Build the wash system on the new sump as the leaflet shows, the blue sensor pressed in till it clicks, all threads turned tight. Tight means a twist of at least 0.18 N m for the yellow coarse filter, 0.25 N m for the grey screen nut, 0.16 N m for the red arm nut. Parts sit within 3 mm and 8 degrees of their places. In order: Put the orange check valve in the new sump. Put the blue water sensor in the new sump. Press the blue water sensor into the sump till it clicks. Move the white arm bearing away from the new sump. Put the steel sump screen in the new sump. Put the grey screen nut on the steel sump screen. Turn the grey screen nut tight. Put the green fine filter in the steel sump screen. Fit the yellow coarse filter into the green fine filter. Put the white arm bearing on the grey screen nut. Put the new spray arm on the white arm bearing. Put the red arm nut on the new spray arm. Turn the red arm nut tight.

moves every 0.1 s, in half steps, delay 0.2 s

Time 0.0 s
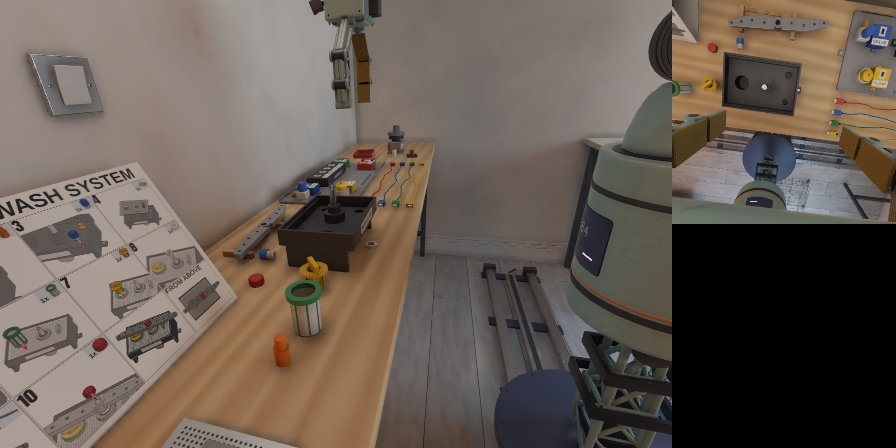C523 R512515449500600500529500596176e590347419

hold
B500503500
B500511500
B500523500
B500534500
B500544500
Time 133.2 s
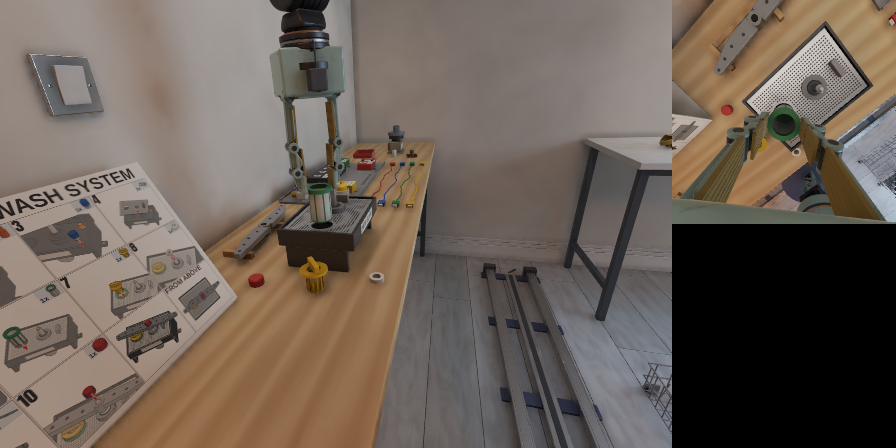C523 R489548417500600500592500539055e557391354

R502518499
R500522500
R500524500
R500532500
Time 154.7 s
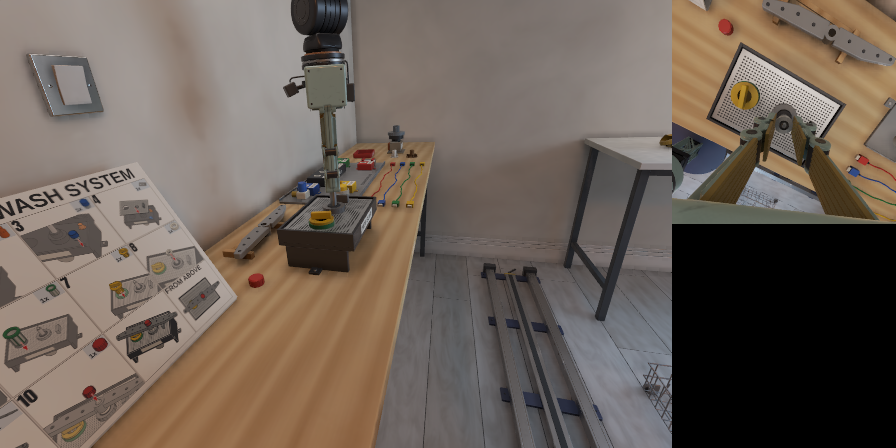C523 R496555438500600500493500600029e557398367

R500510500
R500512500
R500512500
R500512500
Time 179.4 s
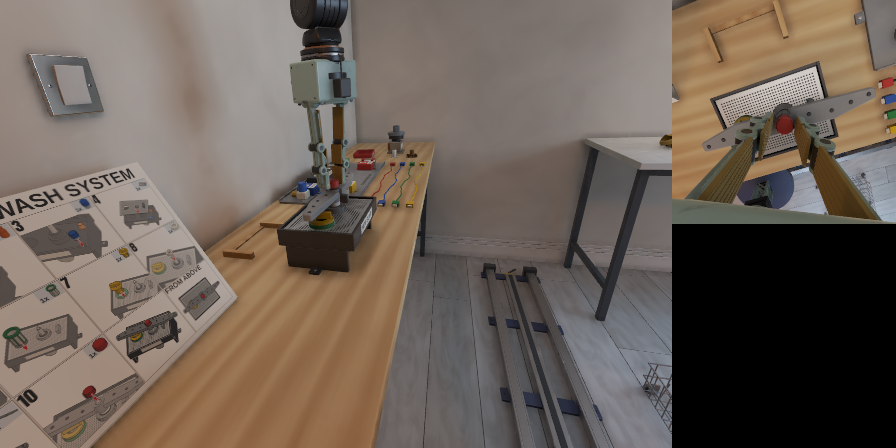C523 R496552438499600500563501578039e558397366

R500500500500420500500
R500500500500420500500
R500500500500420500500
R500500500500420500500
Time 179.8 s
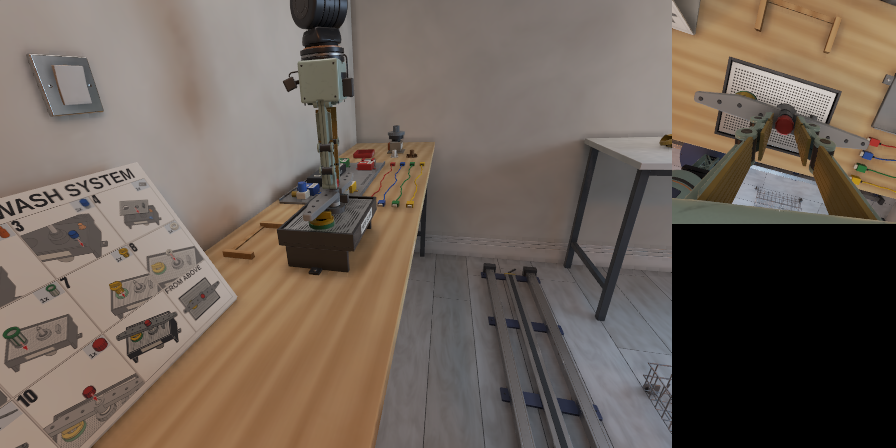C523 R496552438500600499507501600039e558397367

R500500500500420500500
R500500500502420499500
R500500500502420499500
R502500499500420500500
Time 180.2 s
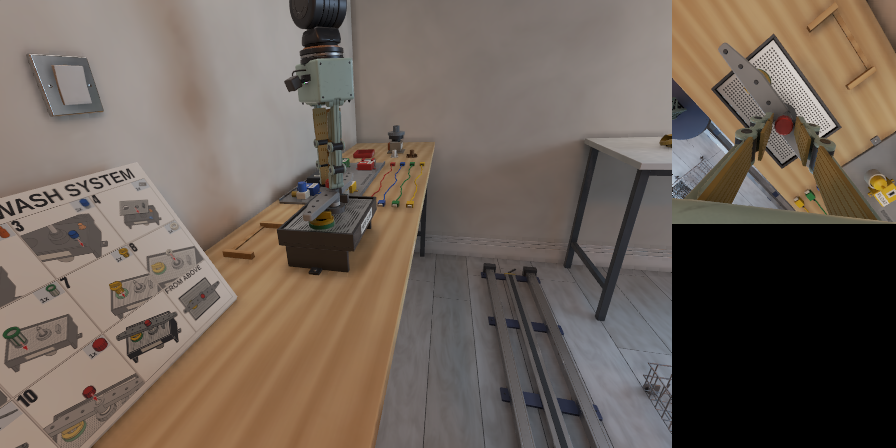C523 R496552438500600499448501586039e558397367

R500500500500420500500
R500500500500420500500
R500500500500420500500
R500500500500420500500
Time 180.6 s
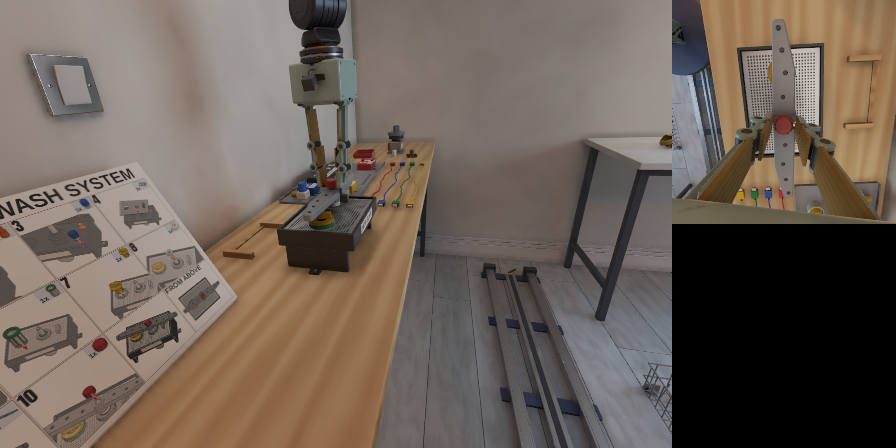C523 R496552438500600500412500547039e558397366

R500498500500420500500
R500498500500420500485
R500502500500442500500
R500502500500474500500
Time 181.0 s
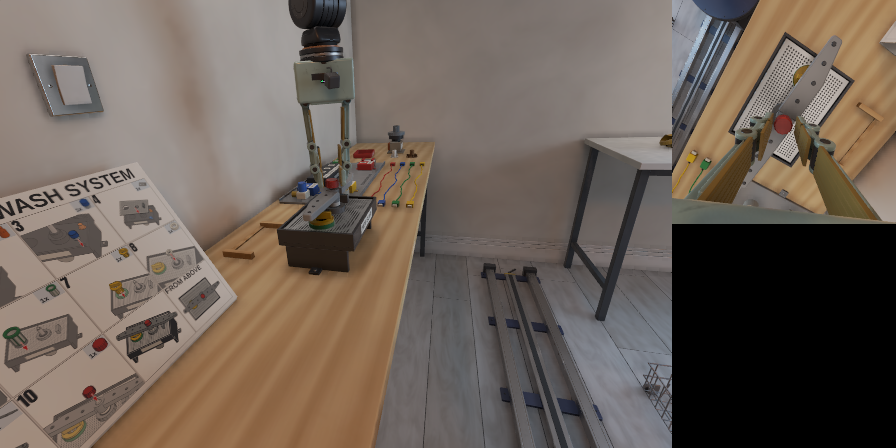C523 R496552438500600500402500480039e558397366

hold
hold
hold
hold
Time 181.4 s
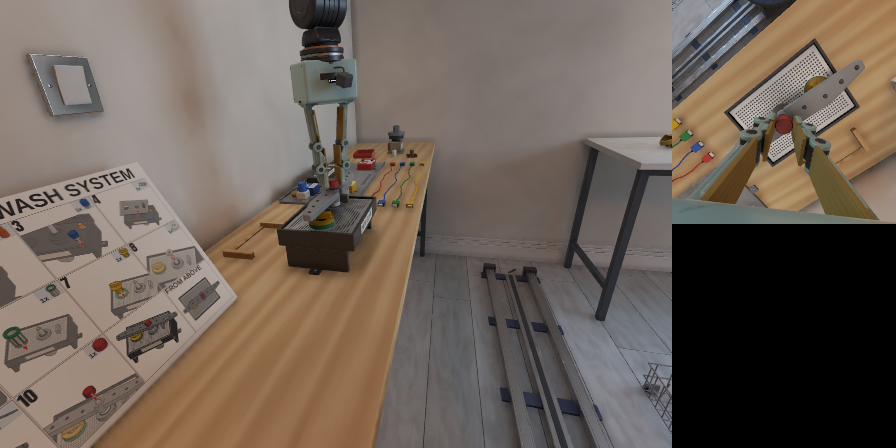C523 R496552438500600500411500454029e558397366

hold
R497500499500536500500
R497500499500570500500
R497500499500582500500
R498500501500582500500
R498500501500582500500
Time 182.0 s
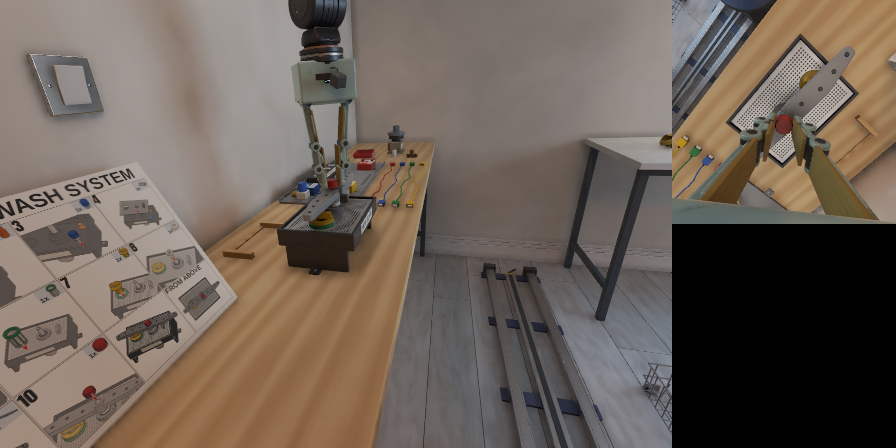C523 R496552438501600500404501471029e558397366

R497500499500582500500
R497500499500582500500
R497500499500584500500
R497500499500584500500
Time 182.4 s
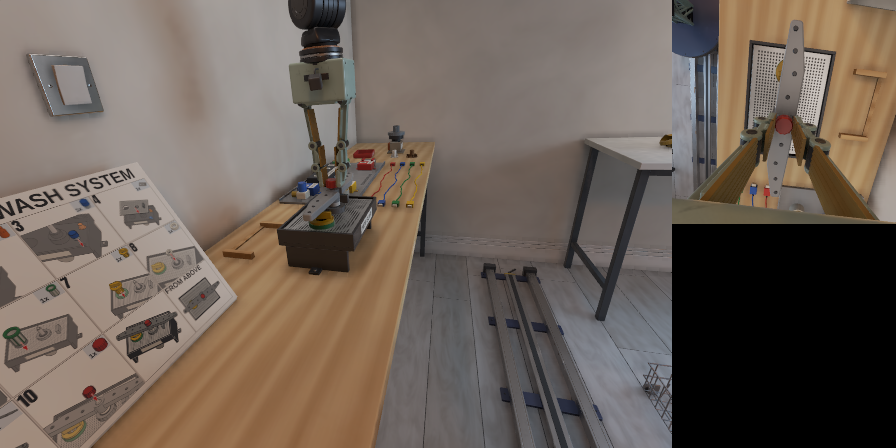C523 R496552438501600500407501538029e558397366

R499500498500582500500
R499500498500582500500
R499500498500582500500
R497500499500582500500
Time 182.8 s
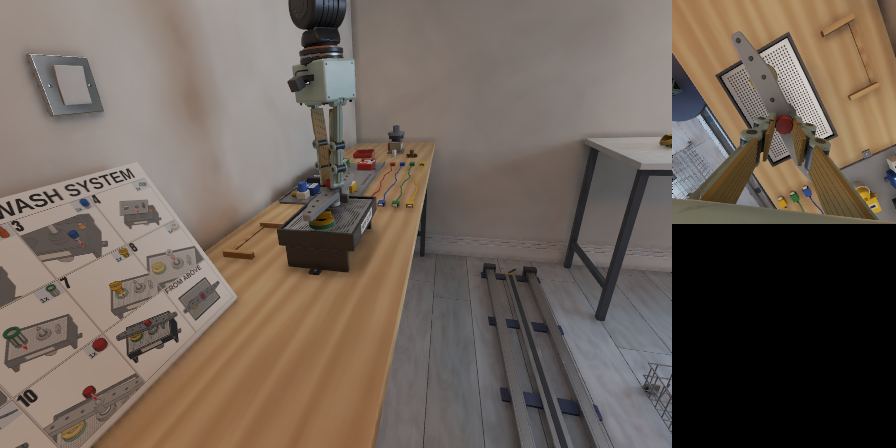C523 R496552438501600500446501584029e558397367

R499500498500582500500
R499500498500584500500
R499500498500584500500
R499500498500582500500
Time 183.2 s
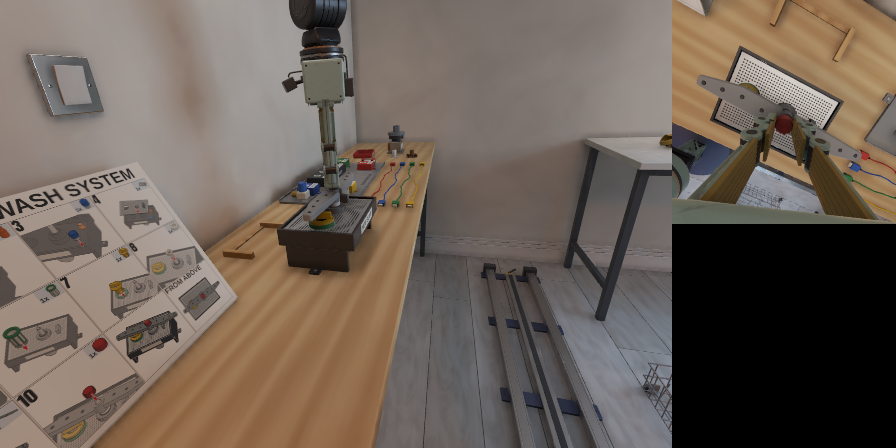C523 R496552438500600500504500600029e558397367

R499500498500582500500
R499500498500584500500
R499500498500584500500
R499500498500582500500
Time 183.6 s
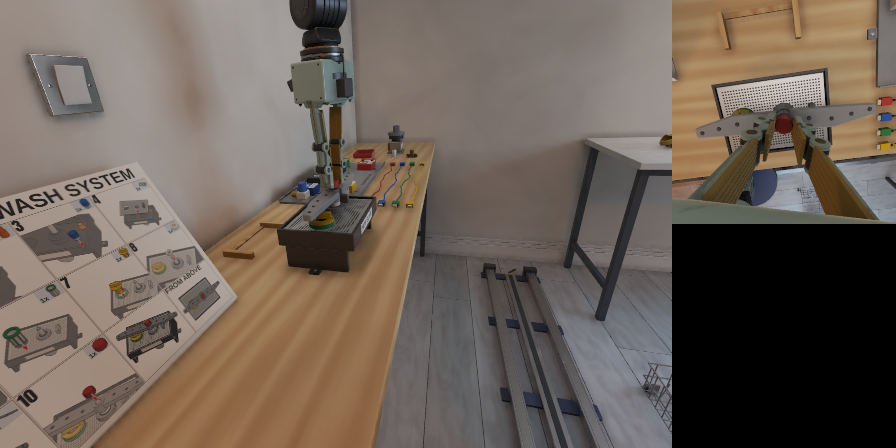C523 R496552438500600500555500584029e558397367

R497500499500582500500
R497500499500582500500
R497500499501582502500
R497500499501584502500
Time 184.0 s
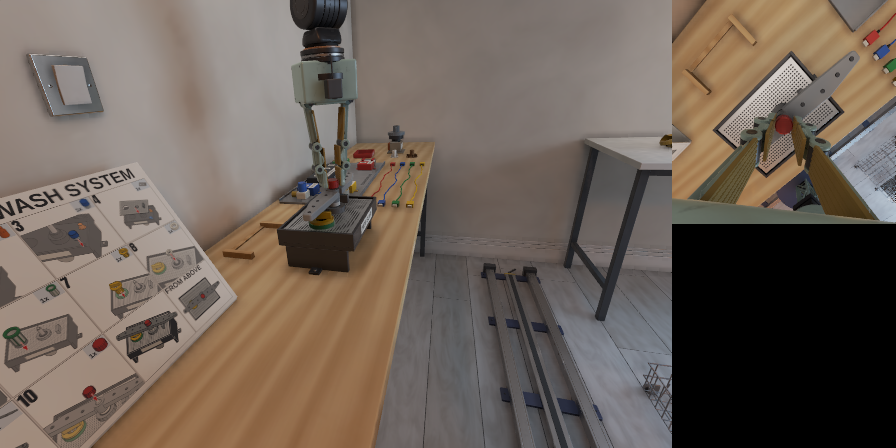C523 R496552438500600500596500529029e558397367

R497500499500584500500
R497500499500582500500
R497500499501582502500
R497500499501582502500
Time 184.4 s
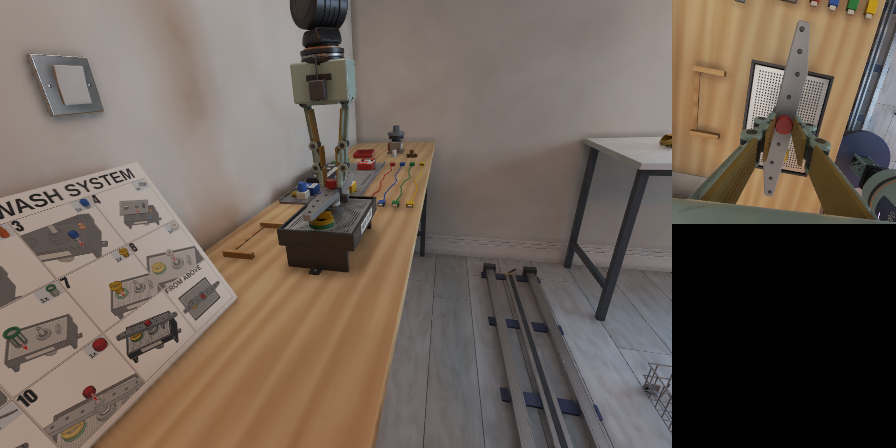C523 R496552438500600500595500469029e558397366

R497500499498582501500
R497500499500584500500
R497500499501584502500
R497500499501582502500
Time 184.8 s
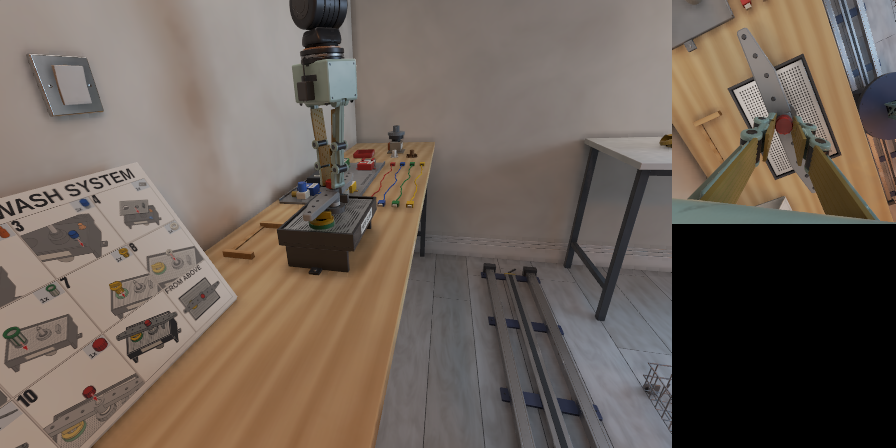C523 R496552438500600501566500425029e558397366

R497500499501582502500
R497500499501582502500
R497500499501582502500
R497500499501584502500
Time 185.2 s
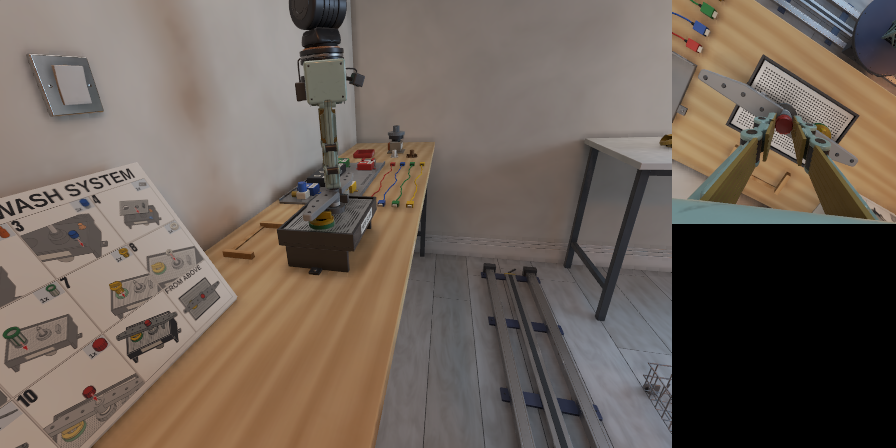C523 R496552438501600501511500401029e558397366

R497500499500570500510
R497500499500538500500
R497500499501512502500
hold
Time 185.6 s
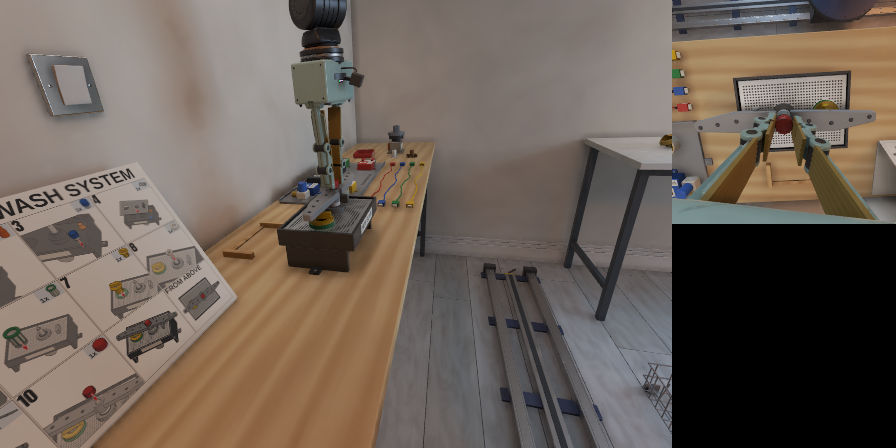C523 R496552438501600500452501412029e558397366

hold
hold
R500500500500488500500
R500500500500456500500
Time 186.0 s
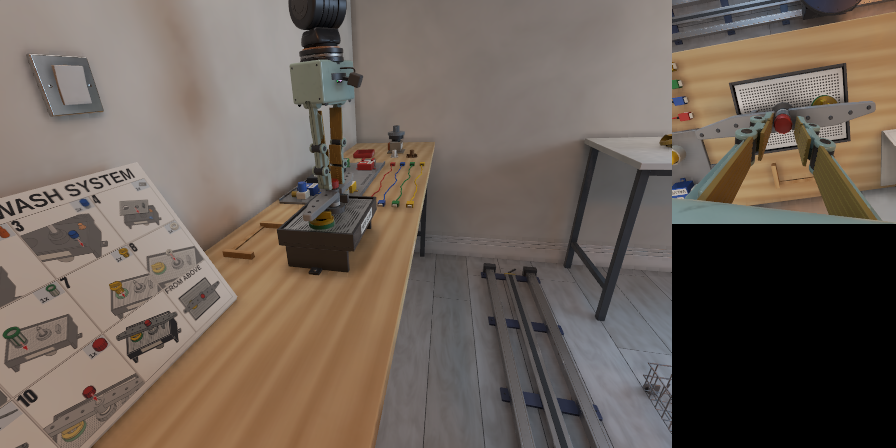C523 R496552438500600500443500418039e558397366

R500500500500430500500
R500500500500422500500
R500500500500420500500
R500500500500418500500
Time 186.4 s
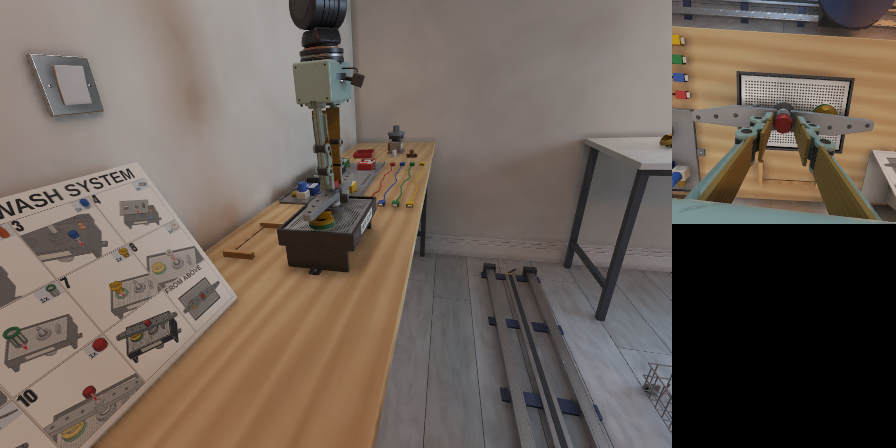C523 R496552438500600501470500405039e558397366

R500500500500420500500
R500500500500420500500
R500500500500420500500
R500500500500420500500
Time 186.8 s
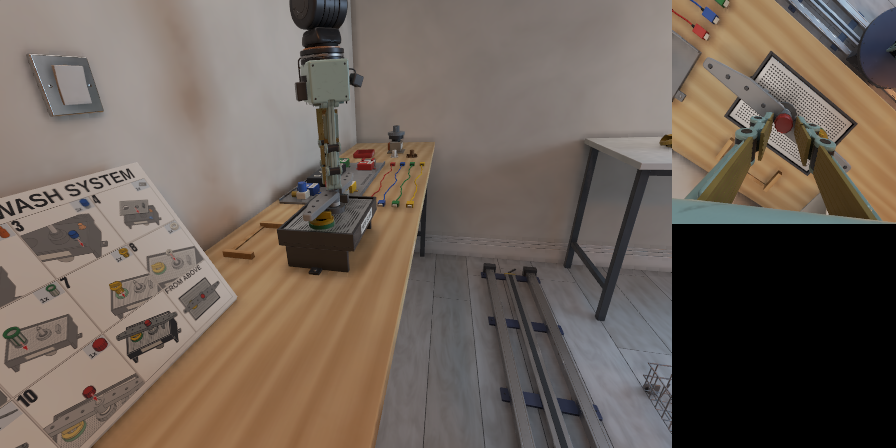C523 R496552438500600500523501403039e558397366

R500500500500420500500
R500500500500420500500
R500500500500420500500
R500500500500420500500
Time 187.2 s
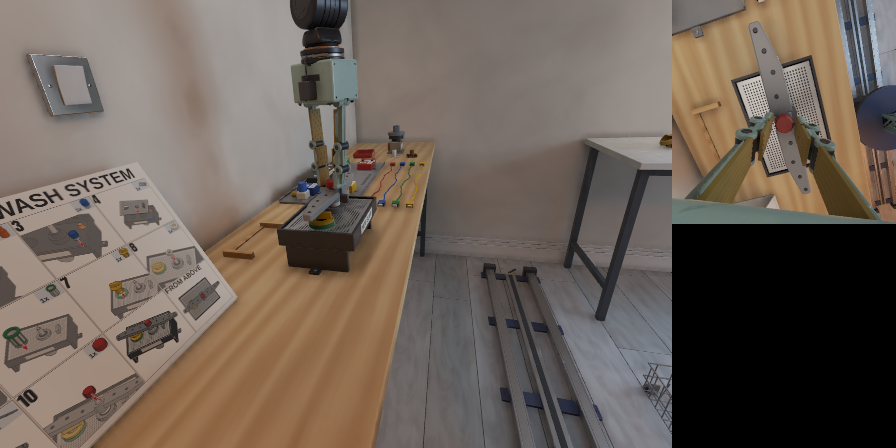C523 R496552438499600500580501440039e558397366

R501500502500420500500
R501500502500420500500
R500500500500420500500
R500500500500420500500
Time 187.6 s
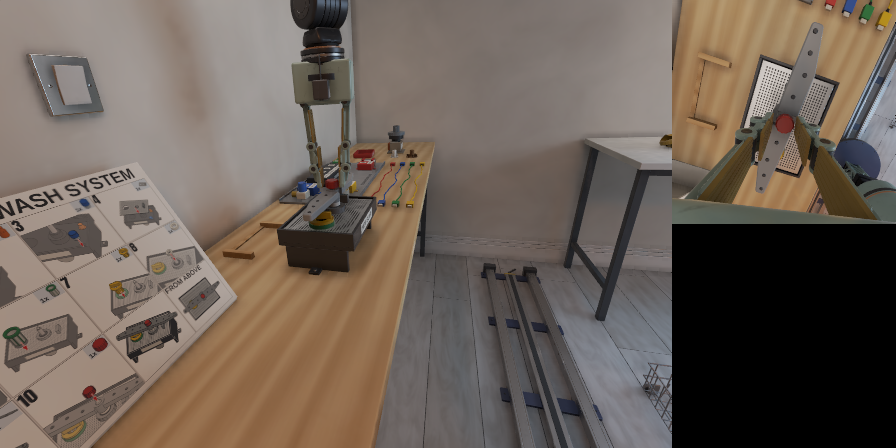C523 R496552438499600500600501497039e558397366

R500500500500420500500
R500500500500420500500
R500500500502420499500
R500500500502420499500
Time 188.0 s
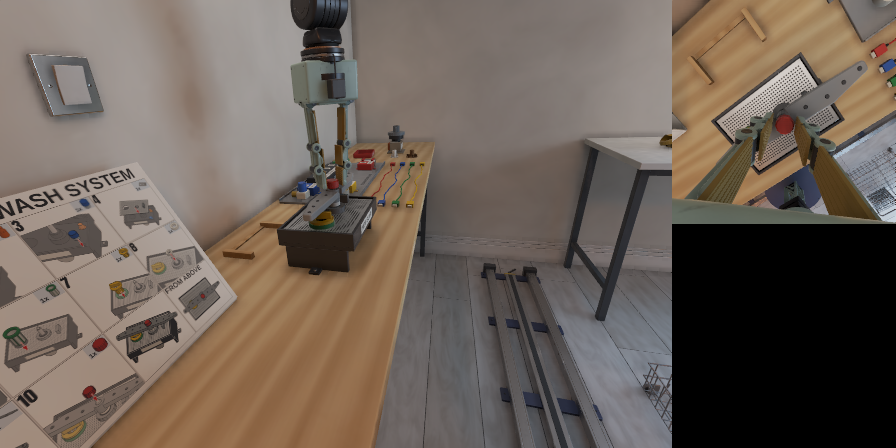C523 R496552438499600499584501555039e558397367

R500500500500422500500
R500500500500420500500
R500500500500420500500
R499500498500420500500
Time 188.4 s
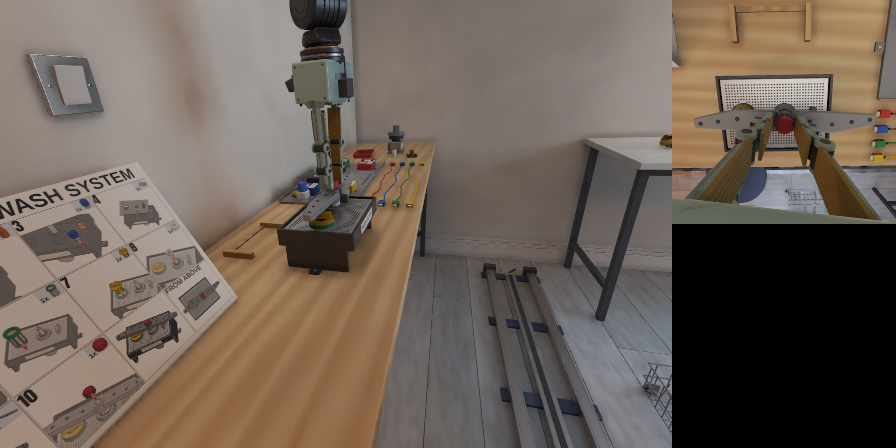C523 R496552438500600500537500593039e558397367

R500500500500420500500
R500500500500420500500
R500500500500420500500
R500500500500420500500
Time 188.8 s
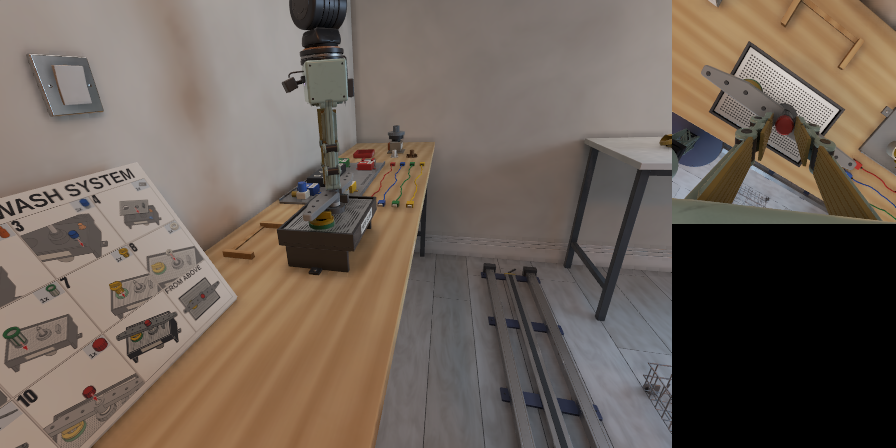C523 R496552438500600500477500597039e558397367

R500500500500420500500
R500500500500420500500
R500500500500420500500
R500500500500420500500
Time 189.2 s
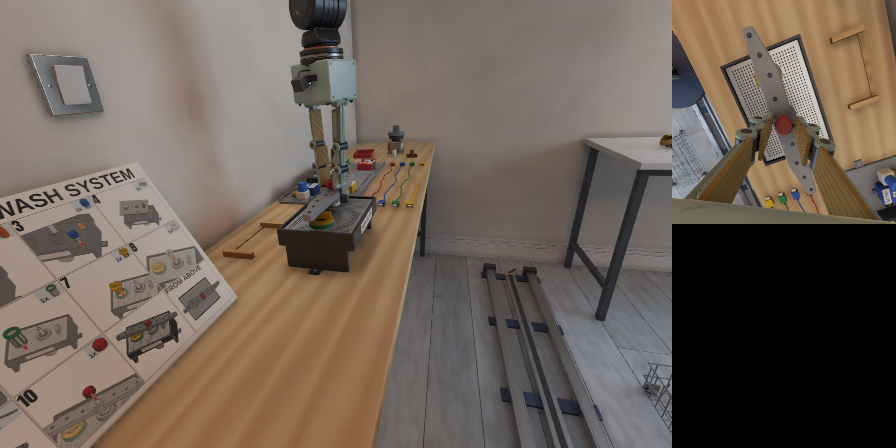C523 R496552438500600500430500572039e558397367

R500500500500422500500
R500500500500420500500
R500500500500420500500
R500498500500420500485
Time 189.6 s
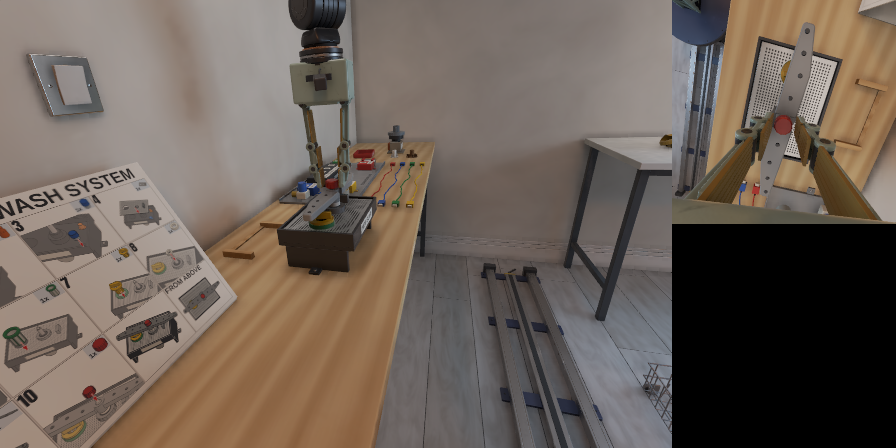C523 R496552438500600500401500511039e558397367

R500500500500442500500
R500500500500474500500
R500502500
hold
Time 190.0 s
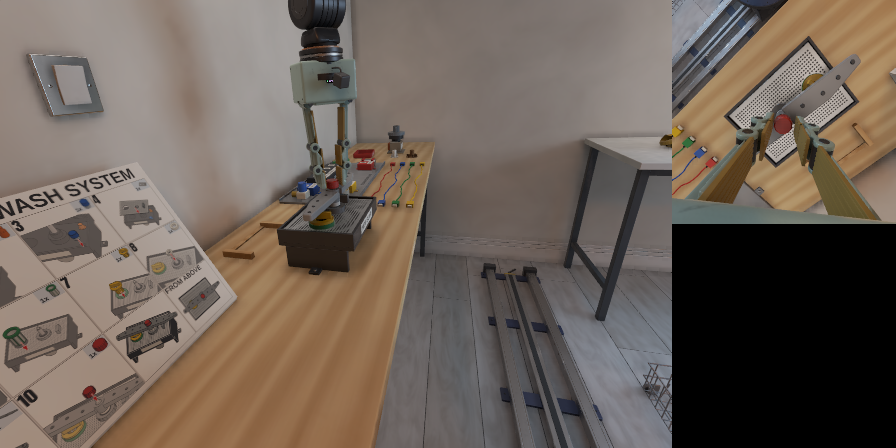C523 R496552438501600500408501460037e558397366

hold
R498502501500536500500
R498502501500570500500
R497502499500582500500
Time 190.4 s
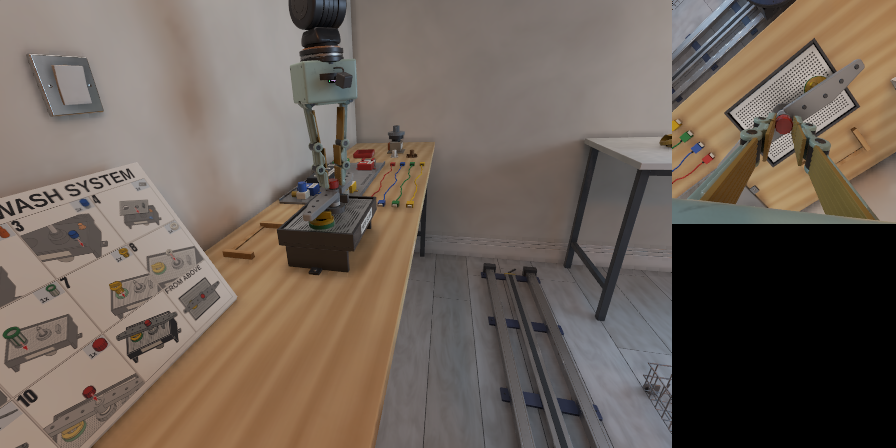C523 R496552438501600500409501457029e558397366

R497502499500582500500
R497502499500582500500
R498502501500584500500
R498502501500582500500
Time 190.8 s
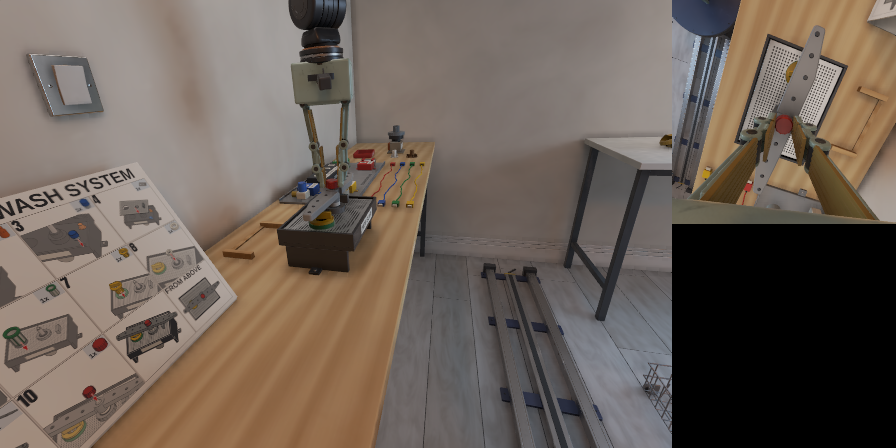C523 R496552438501600500401501516028e558397367

R497502499500582500500
R497502499500584500500
R497502499500584500500
R499502498500582500500
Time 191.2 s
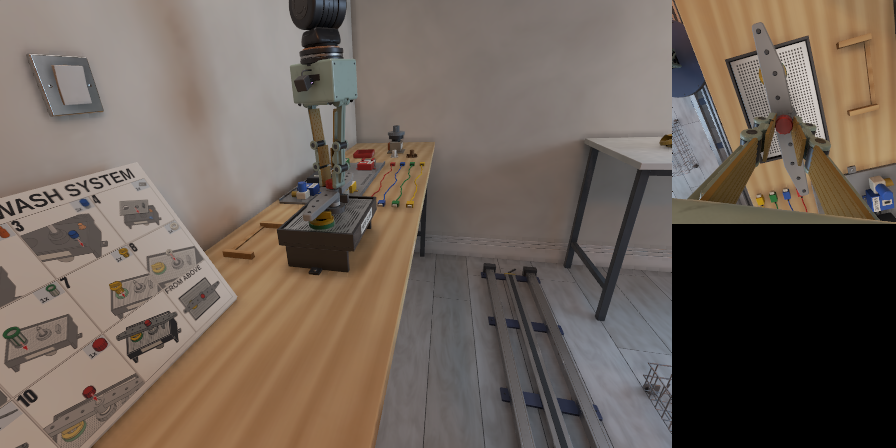C523 R496552438500600500429501570028e558397367

R499502498500582500500
R499502498500584500500
R499502498500582500500
R499502498500582500500
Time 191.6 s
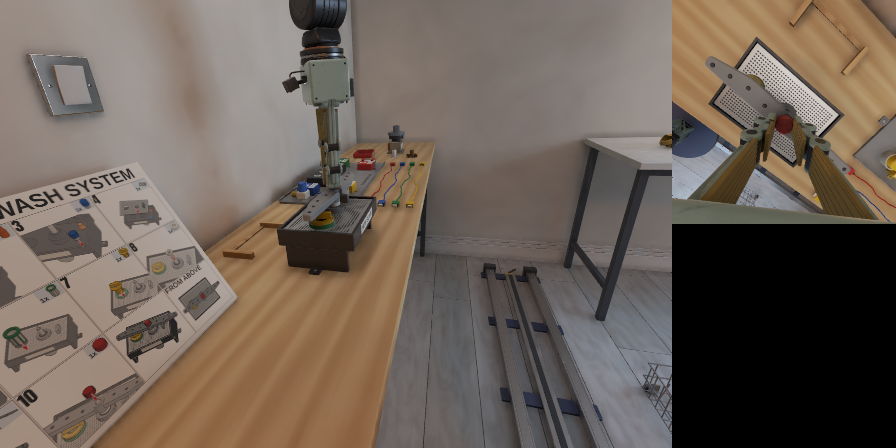C523 R496552438500600500482500598028e558397367

R499502498500584500500
R499502498500584500500
R499502498500582500500
R499502498498582501500
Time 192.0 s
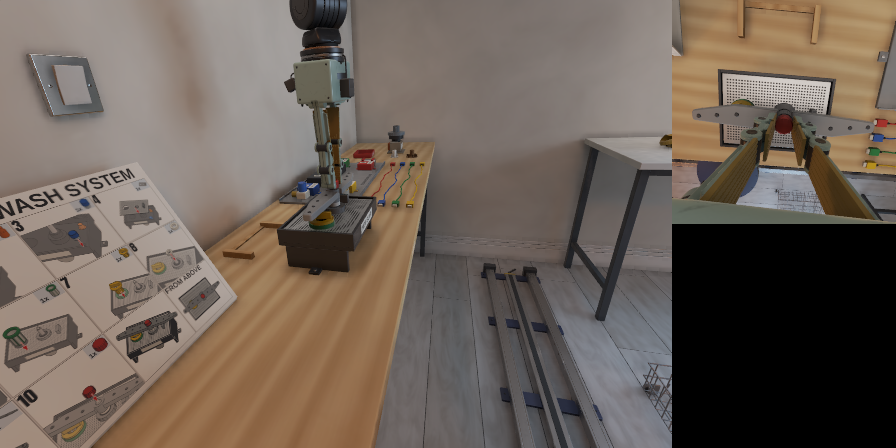C523 R496552438500600500542500591028e558397367

R499502498498582501500
R499502498500582500500
R499502498500584500500
R497502499498584501500
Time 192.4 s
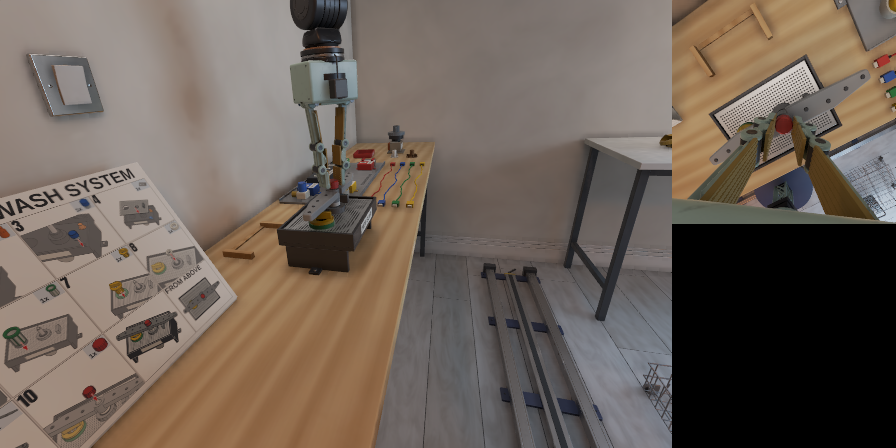C523 R496552438500600500586500550028e558397367

R497502499500584500500
R497502499501582502500
R497502499501582502500
R497502499498582501500
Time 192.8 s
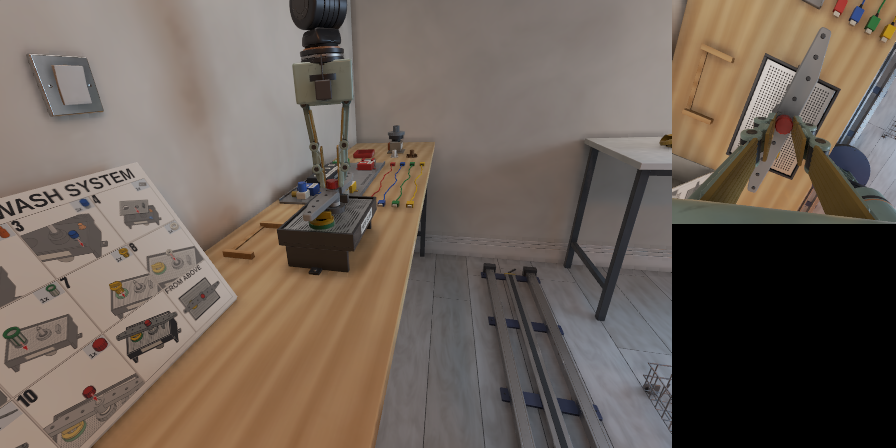C523 R496552438500600500600500491029e558397366

R497502499499582503500
R497502499501582502500
R497502499500584500500
R497502499501584502500
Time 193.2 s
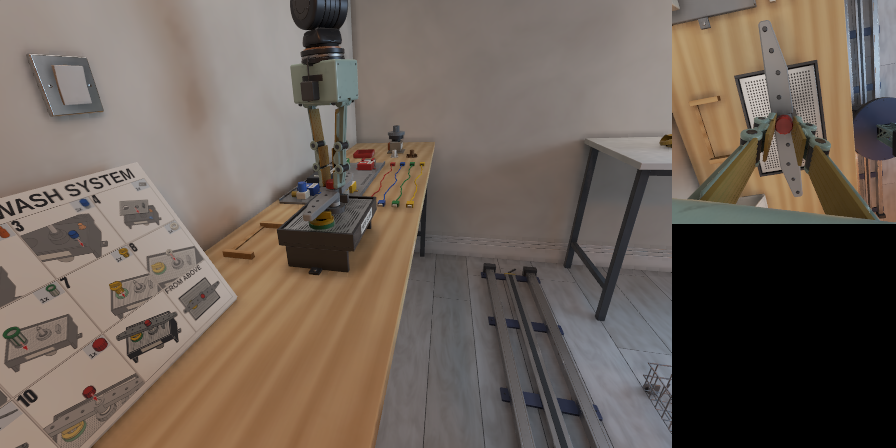C523 R496552438500600500577500436029e558397366

R497502499499582503500
R497502499499582503500
R497502499501582502500
R497502499500584500500
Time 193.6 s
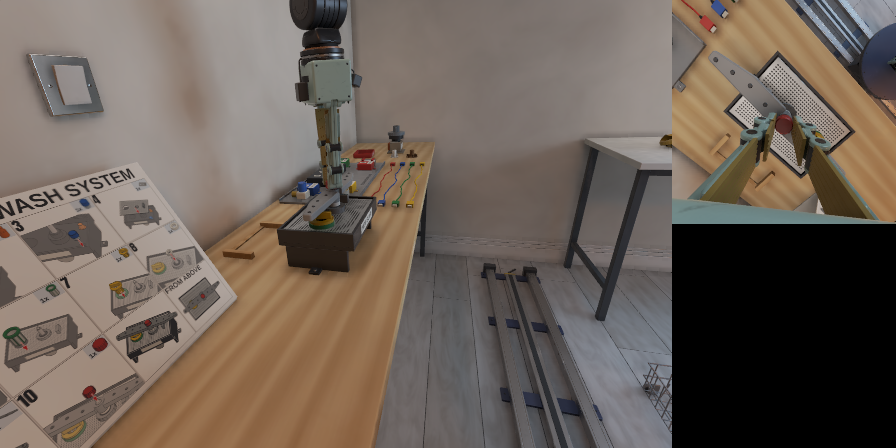C523 R496552438500600500533500406029e558397366

R497502499500584500500
R497502499501582502500
R497502499501570502510
R497502499500538500500
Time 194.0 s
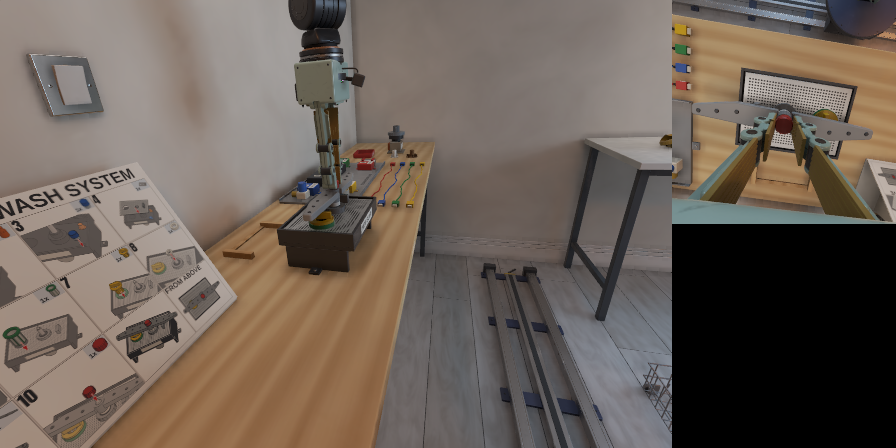C523 R496552438501600501465501406029e558397366

R497502499500512500500
hold
R500498500500488500500
R500498500500456500500
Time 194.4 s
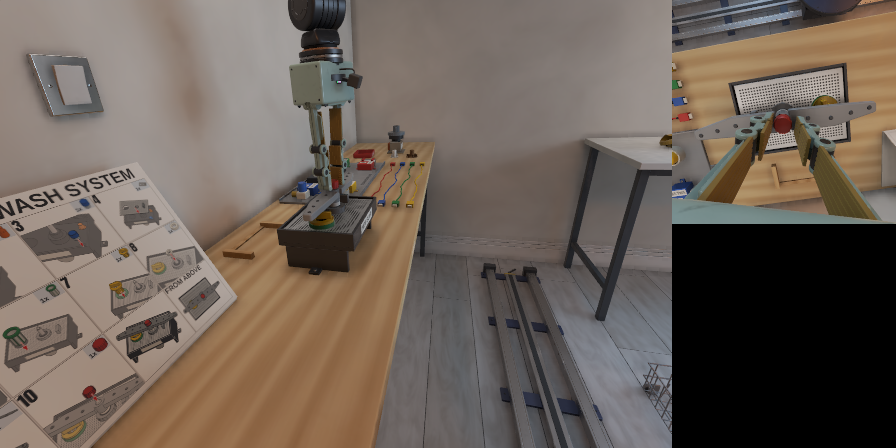C523 R496553438500600500443501418039e558397366

R500500500500430500500
R500502500500420500500
R500500500500420500500
R500500500500420500500
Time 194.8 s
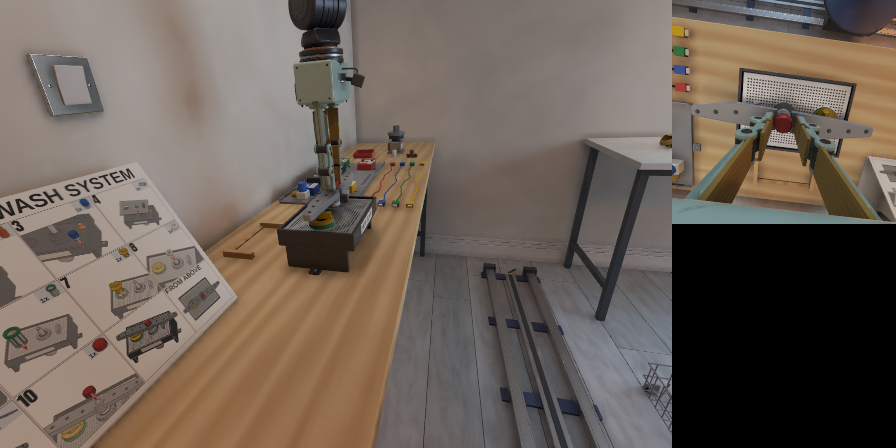C523 R496553438500600501477501403039e558397366

R500500500500420500500
R501500502500420500500
R500500500500420500500
R500500500500420500500
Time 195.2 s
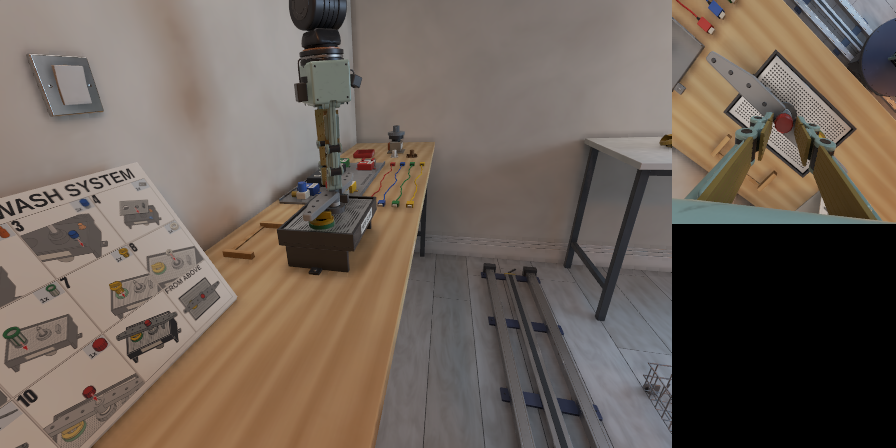C523 R496553438500600501537501407039e558397366

R500500500500420500500
R500500500500420500500
R500500500500420500500
R500500500500420500500
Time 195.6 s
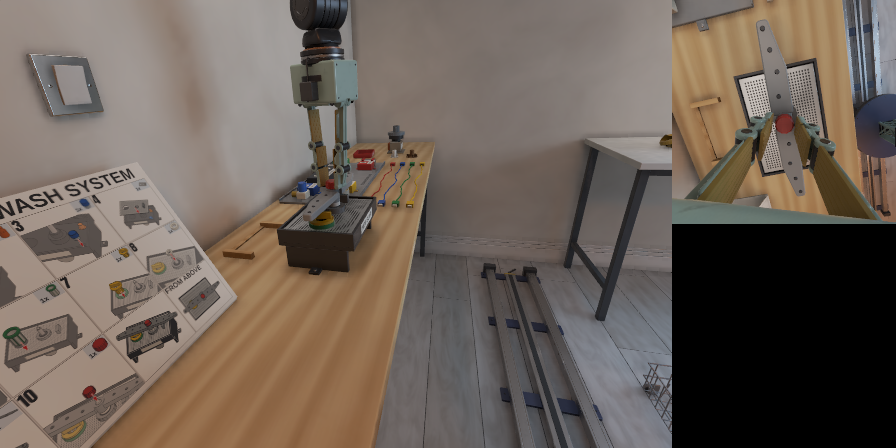C523 R496553438500600501580501439039e558397366

R500500500500420500500
R500500500500420500500
R500500500500420500500
R500500500500420500500
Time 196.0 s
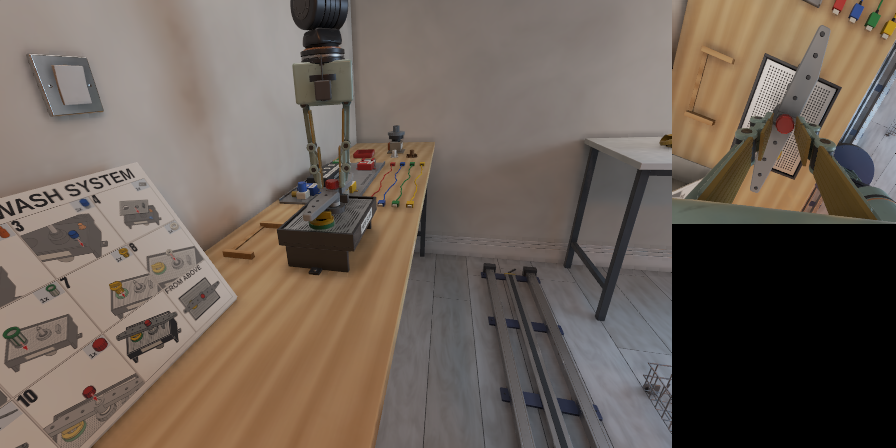C523 R496553438499600500600501504039e558397366

R500500500500420500500
R500500500500420500500
R500500500500420500500
R500502500500420500500
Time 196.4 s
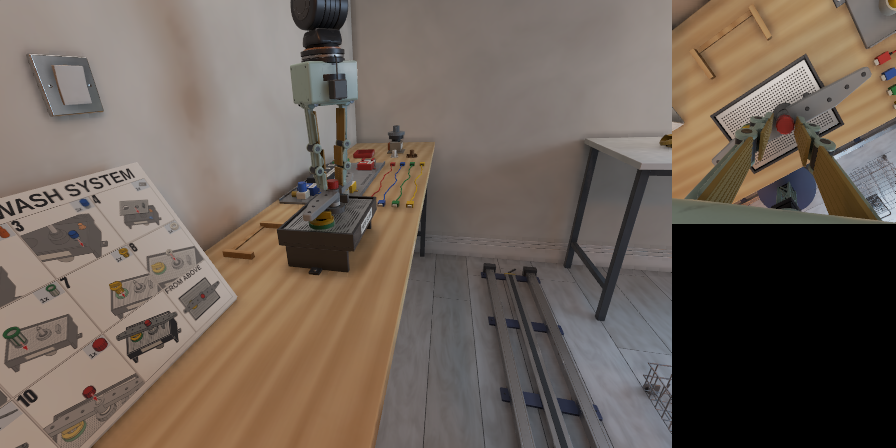C523 R496553438499600500579501561039e558397367

R501500502500420500500
R501500502502420499500
R500500500502420499500
R499500498500420500500
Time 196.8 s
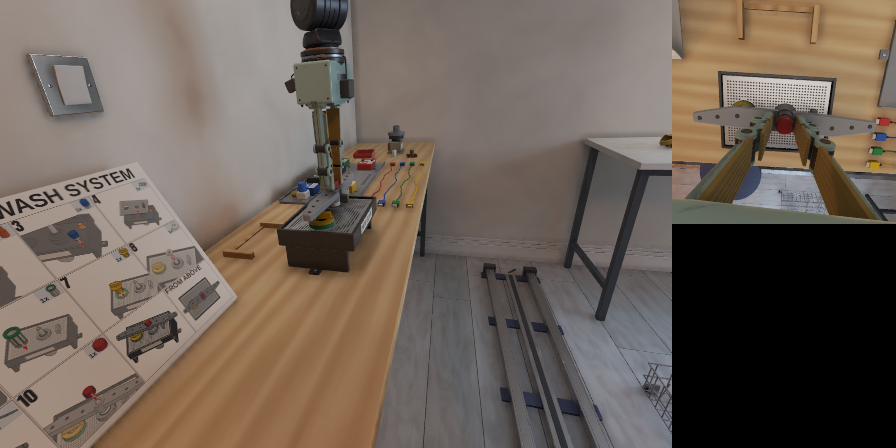C523 R496553438499600499530501595039e558397367

R500500500500420500500
R500500500500420500500
R500500500500420500500
R500500500500420500500
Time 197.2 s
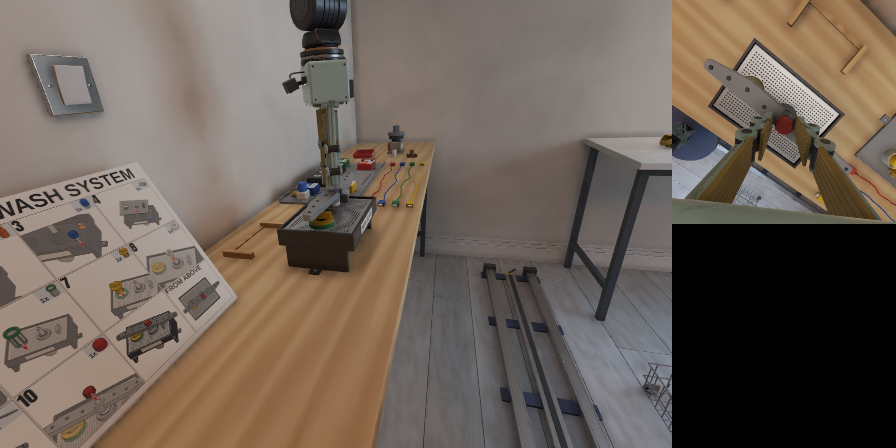C523 R496553438500600500469500595039e558397367

R500500500500420500500
R500498500500420500500
R500500500500420500500
R500500500500420500500
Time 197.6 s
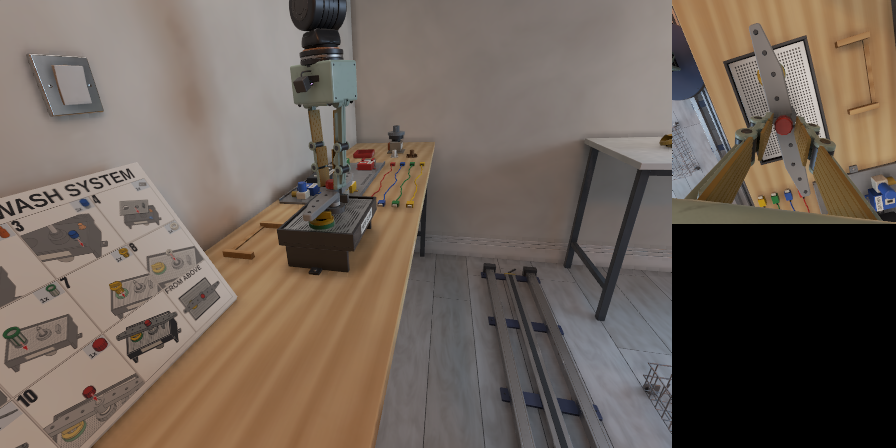C523 R496553438500600500420500560039e558397367

R500500500500422500500
R500500500500420500500
R500500500500420500500
R500500500500420500485
